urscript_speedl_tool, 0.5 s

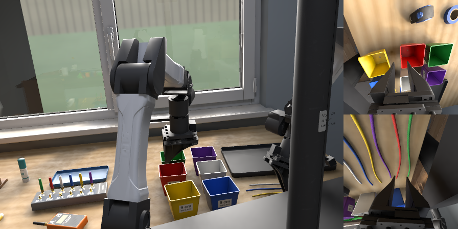R 309 495 760, -43 88 -20, 2 -21 -98, 27. L -45 392 832, -3 99 13, -11 -14 98, 31. Camera 547, -2 29 96, 100 7 0

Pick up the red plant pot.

speedl(in_tool([0.000, -0.001, 0.000, 0.00, 0.00, 0.00]), a=5) # right
rq_move(163) # right
speedl(in_tool([-0.008, 0.000, 0.086, 0.02, 0.00, 0.12]), a=5) # left
rq_move(150) # left
